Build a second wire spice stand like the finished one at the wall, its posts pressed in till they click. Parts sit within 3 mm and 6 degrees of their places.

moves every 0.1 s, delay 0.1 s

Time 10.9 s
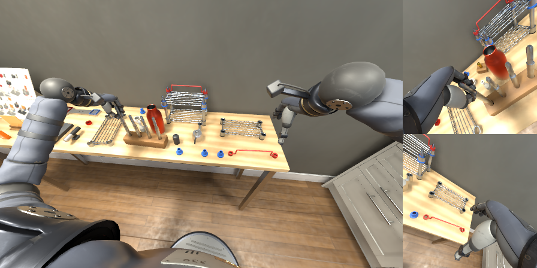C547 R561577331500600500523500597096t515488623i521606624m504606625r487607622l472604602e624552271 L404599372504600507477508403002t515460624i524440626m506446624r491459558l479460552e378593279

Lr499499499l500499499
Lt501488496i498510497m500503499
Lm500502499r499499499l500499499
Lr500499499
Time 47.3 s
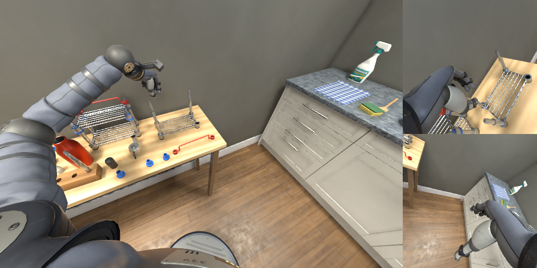C547 R625565276500600500509500600096t515488623i521606624m504606625r487607622l472604602e626558183 L444583388503600509493509401023t515472624i524434626m506434625r490460566l479461560e388565310

L455500455499501500500
L456501455
L456501455499501500500
L456501455
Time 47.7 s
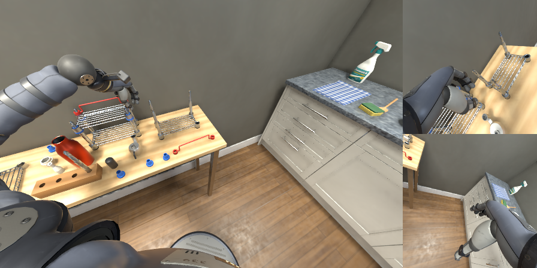C547 R625565276500600500509500600096t515488623i521606624m504606625r487607622l472604602e626558183 L425583368503600508492509401023t515472624i524434626m506434625r490460566l479461560e370558285

L456501455e487461427
L456501455499501500500
L455501456
L455502456
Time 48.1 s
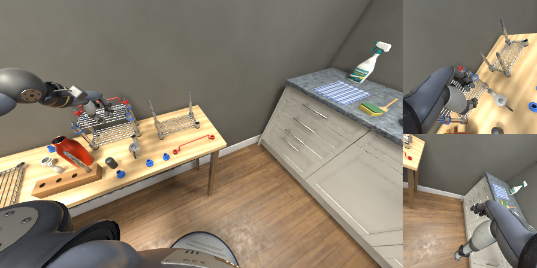C547 R625565276500600500509500600096t515488623i521606624m504606625r487607622l472604602e626558184 L406584348503600508491508401023t515472624i524434626m506434625r490460566l479461560e364541253

L456503456e513489438
L457504457e515498445
L461506461499501500500e514505454
L468507468
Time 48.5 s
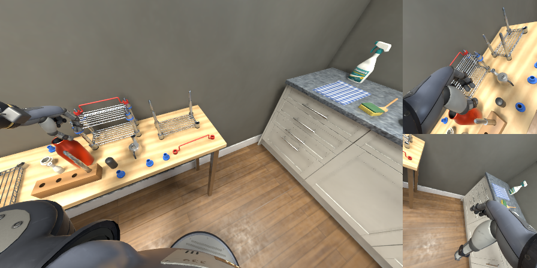C547 R625565276500600500509500600096t515488623i521606624m504606625r487607622l472604602e626558184 L387585329503600508491508401023t515472624i524434626m506434625r490460566l479461560e369535225

L478509479
L487509488
L494506495
hold
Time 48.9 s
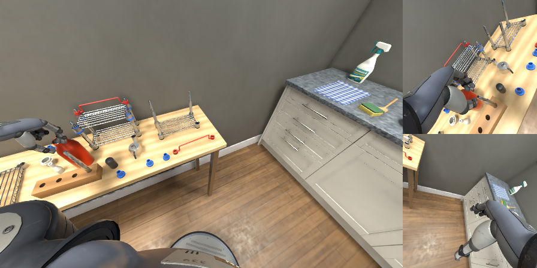C547 R625565276500600500509500600096t515488623i521606624m504606625r487607622l472604602e626558184 L378589321503600507490507401023t515472624i524434626m506434625r490460566l479461560e373538214

hold
hold
L501508501
L501517502
L500527501
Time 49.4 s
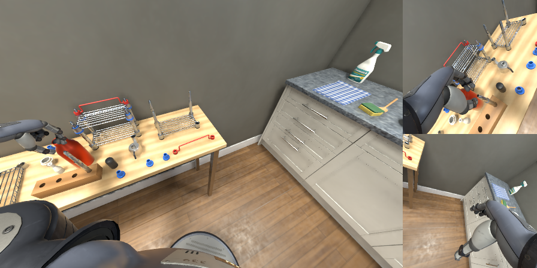C547 R625565276500600500509500600096t515488623i521606624m504606625r487607622l472604602e626558184 L378590321503600507490507401023t515472624i524434626m506434625r490460566l479461560e373538214

L500533500
L500531500
L500526500t500496500i500505500m500505500
L500520500i500506500
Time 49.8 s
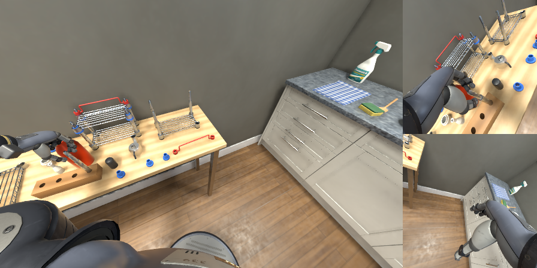C547 R625565276500600500509500600096t515488623i521606624m504606625r487607622l472604602e626558183 L378603321503600507490507401023t515472624i524434626m506434625r490460566l479461560e372539216

L500515500t500496500i500506500m500506500
L500508500t500496500i500506499m500506499
Li500506500m500506500
L500500500t500496500i500506500m500505500
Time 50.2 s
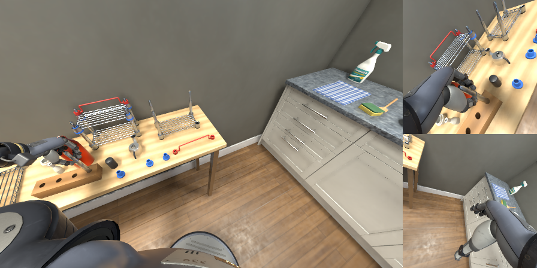C547 R625565276500600500509500600096t515488623i521606624m504606625r487607622l472604602e626558183 L378610321503600507490507401011t515467624i524441626m506442625r490460566l479461560e371540218

Lt500501500i500506500m500505500
Lt500497499i499502499m500501499
Lt501491497i499503498m500503498r500500499l500500498
Lt502484495i498504497m499504497r500500497l501500497
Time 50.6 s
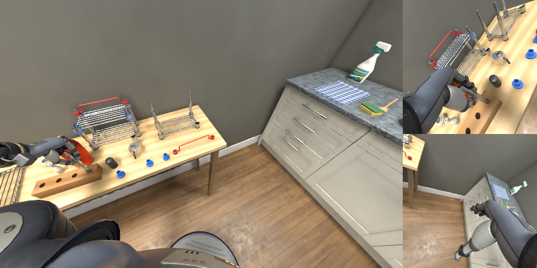C547 R625565276500600500509500600096t515488623i521606624m504606625r487607622l472604602e626558184 L378610321503600507490507401007t515468625i524446626m506446626r490460566l479461560e371540218

Li498506497m499506497
Lt501489497i499506498m500505497r500500497l501499497
L500499499t500492498i499506499m500504498r500500497
L500494499l500500498
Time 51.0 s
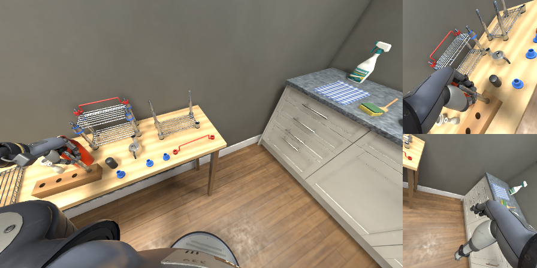C547 R625565276500600500509500600096t515488623i521606624m504606625r487607622l472604602e626558183 L378610321503600507490507401005t515465624i524445625m506445625r490460563l479461556e371540218

L500487500t501491497i498506498m500505498r500500497l500500498
L500479500l500500498
L500474500t501490497r500499497l500499498e503501493
L501476500t501489497i499507498l500499498
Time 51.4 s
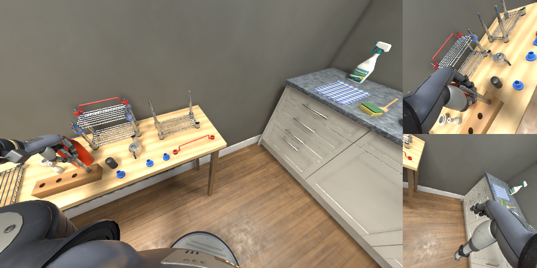C547 R625565276500600500509500600096t515488623i521606624m504606625r487607622l472604602e626558183 L378605321503600507490507401004t515465624i524445626m506447625r491460559l479460554e372539217

L500482500t501488496i499507497r499499498
L500491500t501486496i498508497m499505498r499499499l500499499
Ll500499499
L500500500r500498499
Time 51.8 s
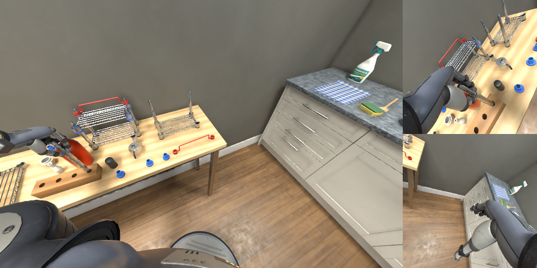C547 R625565276500600500509500600096t515488623i521606624m504606625r487607622l472604602e626558184 L378597321503600507490507401003t515464624i524445626m506447625r490459557l478459552e373539215

hold
L501499500
L504494503
L507488506
